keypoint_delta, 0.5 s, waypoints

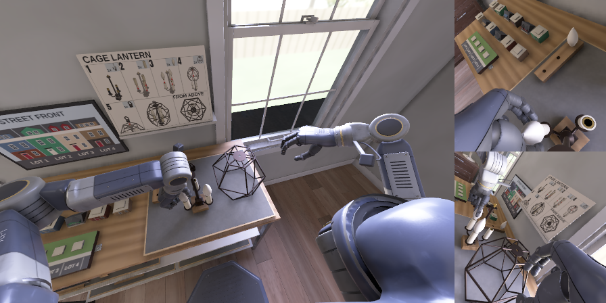R 222 393 349, -32 94 14, -86 -35 37, 36, tips 15 21 124, 23 72 125, 6 72 125, -10 40 66, -21 39 59. L -169 534 262, 32 93 15, 94 -33 5, 31, tips 14 -22 125, 24 -68 126, 6 -68 126, -10 -40 66, -22 -40 59. Base. Camera 707, 0 74 68, 100 0 0

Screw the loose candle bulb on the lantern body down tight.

R500500500495498502503501499t500500500i500500500m500500500r500500500l500500499 L502501543468505391527493445t503474493i499511496m500510496r500500495l501500497 B500500500
